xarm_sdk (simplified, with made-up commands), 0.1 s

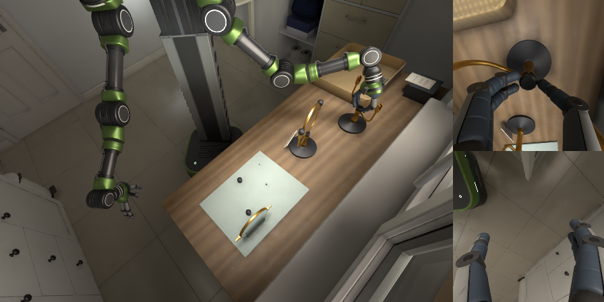R 646 -212 -9, 0 0 -100, 100 0 0, 126, tips 0 -75 146, 12 74 147, -12 74 147. L 167 845 127, -2 -1 -100, 84 54 -2, 29, tips 0 24 146, 12 -23 146, -12 -23 147. Base. Camera 948 405 946, -53 -17 -83, -11 98 -13
right.set_servo_cartesian([646.0, -212.3, -9.4, -179.8, 0.1, 90.0])
right.set_gripper_position(850)
right.move_thumb(0.0, -74.8, 145.6)
right.move_index(11.5, 73.6, 146.7)
right.move_middle(-11.5, 73.6, 146.7)
left.set_servo_cartesian([167.3, 845.0, 127.1, -179.0, 0.0, 122.5])
left.set_gripper_position(197)
left.move_thumb(0.0, 23.7, 146.0)
left.move_index(11.5, -22.7, 146.4)
left.move_middle(-11.5, -22.6, 146.8)
base.move(0.0, 0.0, 0.0)

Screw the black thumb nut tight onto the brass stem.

right.set_servo_cartesian([646.0, -212.1, -9.4, -179.8, 0.0, 90.0])
left.set_servo_cartesian([167.5, 845.2, 126.7, -177.8, 0.2, 122.5])
left.set_gripper_position(61)
left.move_thumb(0.0, 17.9, 146.0)
left.move_index(11.5, -18.7, 147.3)
left.move_middle(-11.5, -16.8, 146.8)
base.move(0.1, 0.1, 0.0)
